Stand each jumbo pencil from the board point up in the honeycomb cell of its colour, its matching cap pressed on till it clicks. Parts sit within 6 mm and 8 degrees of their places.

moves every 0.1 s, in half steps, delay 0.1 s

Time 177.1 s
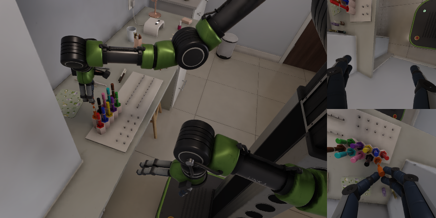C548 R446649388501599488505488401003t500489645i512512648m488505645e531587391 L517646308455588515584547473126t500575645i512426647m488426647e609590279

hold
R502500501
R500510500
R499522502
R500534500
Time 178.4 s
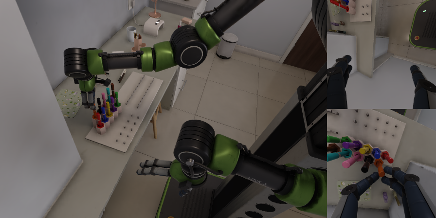C548 R445658389501599488505488401008t500486645i512514648m488507645e530586391 L517646308455588515584547473126t500575645i512426647m488426647e609590279

Rt500496500i500504499m500507501
Rt500498500i500502499m500506501
Ri500500499m500505501
hold
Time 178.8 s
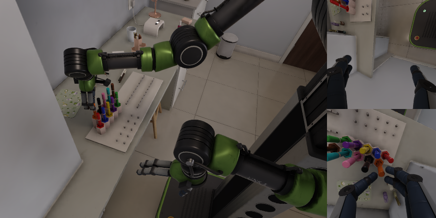C548 R445658389501599488505488401016t500483645i512517647m488514646e530586391 L517646308455588515584547473126t500575645i512426647m488426647e609590279

hold
Ri500499500
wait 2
R503480497
R504458493497500500500t500496500i500504500m500505501
R508436473494502500500t500487500i500513500m500513501
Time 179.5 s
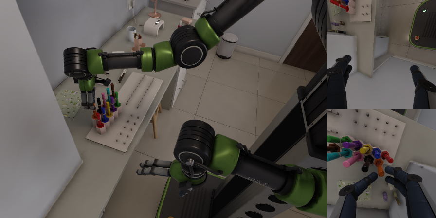C548 R445655388500599488505488401020t500481646i512518647m488518647e530586391 L517646308455588515584547473126t500575645i512426647m488426647e609590279

R511428454490502499500t500480500i500520500m500521500
R515448444489502498500t500478500i500523500m500523500
R513476445489502498500
R510496461
